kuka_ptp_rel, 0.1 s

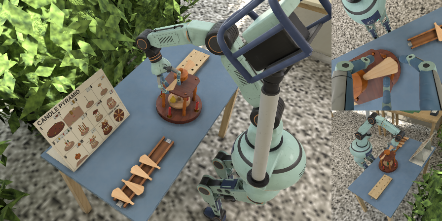R joints -5 25 80 1 95 -30, 409 46 246, -51 -1 -86, 70 58 -42, 65, tips 0 -40 146, 35 20 146, -35 20 146. Torso joints 195. Base. Camera -83 868 1186, 35 -55 -76, -84 -54 1

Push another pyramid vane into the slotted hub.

PTP_REL {A1 0.02, A2 0.08, A3 -1.50, A4 0.95, A5 0.94, A6 1.29}
GRIP(65.9)
